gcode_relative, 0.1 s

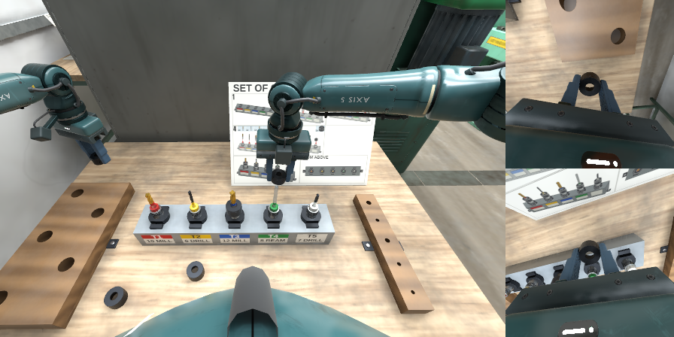R 478 -64 124, 0 0 -100, -5 -100 0, 35. L 555 422 119, 0 0 -100, 33 94 0, 34. Base. Head 0 44. Camera 112 0 501, 72 0 -69, 0 -100 0

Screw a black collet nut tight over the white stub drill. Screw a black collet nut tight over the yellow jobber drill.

T1 G91 G1 X-13.4 Y-12.4 Z12.1 A0.1 B0.1 C8.1 S24.6
T2 G91 G1 X-10.1 Y-19.9 Z5.8 A0.1 B-0.2 C6.1 S24.4
